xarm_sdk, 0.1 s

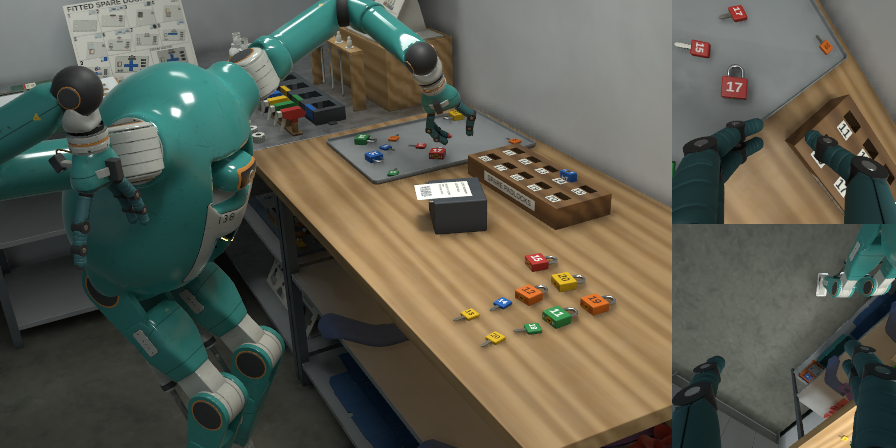R 203 -464 254, 0 0 -100, 0 100 0, 126, tips 0 -75 146, 12 74 147, -12 74 147. L 495 465 98, 22 40 -89, 96 7 27, 45, tips 0 32 146, 12 -30 147, -12 -30 147. Base. Camera 1010 -1365 818, -38 81 -45, 92 39 -8
right.set_servo_cartesian([202.5, -464.1, 253.7, 179.9, -0.1, -180.0])
right.set_gripper_position(850)
right.move_thumb(0.0, -74.9, 145.6)
right.move_index(11.5, 73.7, 146.7)
right.move_middle(-11.5, 73.6, 146.7)
left.set_servo_cartesian([494.8, 464.7, 97.6, 163.3, -21.5, 100.5])
left.set_gripper_position(304)
left.move_thumb(0.0, 31.8, 145.5)
left.move_index(11.5, -30.4, 146.7)
left.move_middle(-11.5, -30.4, 146.9)
base.move(0.0, 0.0, 0.0)

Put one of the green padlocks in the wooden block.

right.set_servo_cartesian([202.4, -464.1, 253.9, 180.0, 0.0, -180.0])
left.set_servo_cartesian([437.5, 488.3, 98.0, 167.7, -15.5, 112.6])
left.set_gripper_position(302)
left.move_thumb(0.0, 31.1, 145.5)
left.move_index(11.5, -30.1, 146.8)
left.move_middle(-11.5, -31.0, 146.9)
base.move(0.1, 0.0, 0.0)
